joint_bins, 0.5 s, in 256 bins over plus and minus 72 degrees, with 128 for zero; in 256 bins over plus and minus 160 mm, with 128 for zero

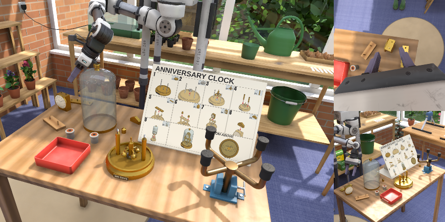R joints 97 102 -98 131 59 -86 -73, 593 -314 159, 21 -55 -81, -93 -37 1, 52. Torso joints 652. Base. Camera 1423 265 567, -85 -17 -50, -24 97 9

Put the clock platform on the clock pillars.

122 118 101 130 107 117 165 121 127 128 128 128
